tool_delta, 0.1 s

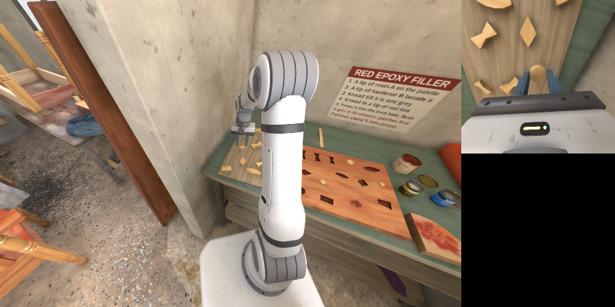R 59 553 593, 0 100 0, -99 0 11, 35. Base. Camera 627, 0 73 68, 100 0 0

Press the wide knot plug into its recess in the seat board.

R530461498500500504489 B500500500
